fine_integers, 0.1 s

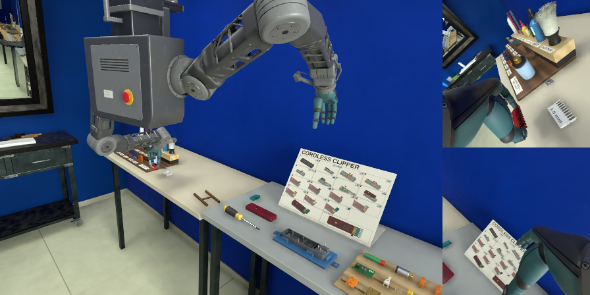R 392 -509 1340, 0 0 -100, 100 0 0, 96, tips 15 -12 123, 21 106 124, 4 106 125, -13 107 122. L 412 422 943, -7 -2 -100, -19 -98 3, 28, tips 15 -18 124, 15 -76 126, 6 -45 63, -10 -43 56. Base. Camera -598 -779 1534, 78 55 -30, 59 -81 3
39177,-50907,134039,-22197,-22215,-22,9600,1496,-1206,12306,2110,10566,12424,396,10634,12532,-1253,10669,12162,41163,42167,94295,30998,-2986,-1101,2774,1487,-1767,12420,1513,-7592,12551,647,-4489,6259,-1032,-4257,5599,0,0,0

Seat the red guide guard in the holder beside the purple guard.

39182,-50908,134039,-22202,-22217,-8,9600,1492,-1200,12307,2113,10562,12425,393,10631,12533,-1256,10666,12164,42217,45401,96573,30716,-2802,1564,1274,1566,-2770,12287,1613,-6570,12383,649,-4435,6293,-1022,-4253,5602,3,15,0
